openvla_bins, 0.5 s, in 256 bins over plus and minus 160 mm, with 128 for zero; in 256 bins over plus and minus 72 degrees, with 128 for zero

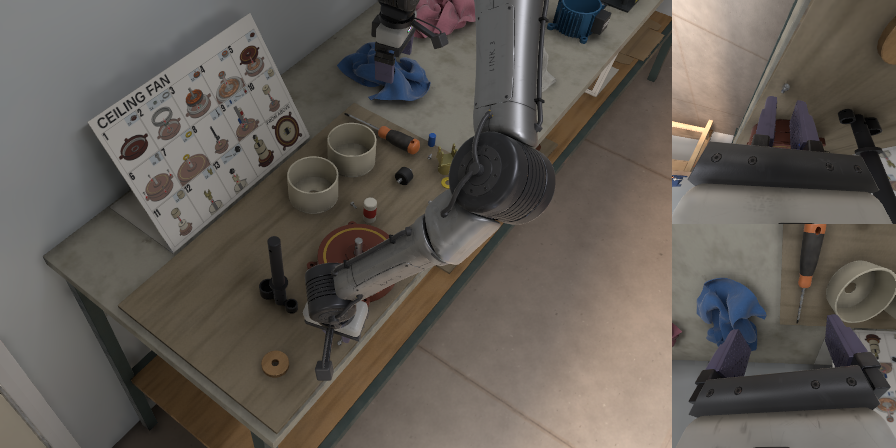R 121 -342 1465, 0 63 78, -42 71 -57, 94. L 8 180 1205, 9 44 89, -93 -28 23, 20. Base. Camera 1105, 0 -63 -78

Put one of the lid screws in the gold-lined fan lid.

128 128 128 128 128 128 255 128 132 132 129 128 128 55 128 128 128
